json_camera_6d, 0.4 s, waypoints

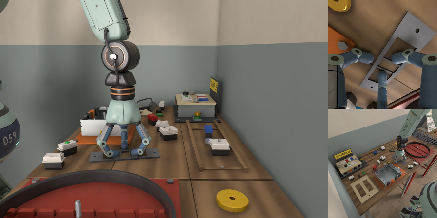R -102 118 649, 0 97 24, 17 24 -96, 38, tips 0 -27 133, 23 14 132, -23 13 132. Base. Camera 271, 0 -97 -24
{"arm": {"position": [-0.102, 0.118, 0.649], "rotation": [0.986, -0.037, 0.162, 0.166, 0.236, -0.957], "gripper": 0.038, "thumb": [0.000, -0.027, 0.133], "index": [0.023, 0.014, 0.132], "middle": [-0.023, 0.013, 0.132]}, "base": [0.000, 0.000, 0.000]}

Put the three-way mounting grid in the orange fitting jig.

{"arm": {"position": [-0.102, 0.120, 0.650], "rotation": [0.986, -0.035, 0.163, 0.167, 0.237, -0.957], "gripper": 0.010, "thumb": [0.000, -0.018, 0.132], "index": [0.013, 0.008, 0.132], "middle": [-0.014, 0.008, 0.132]}, "base": [0.000, 0.000, 0.000]}
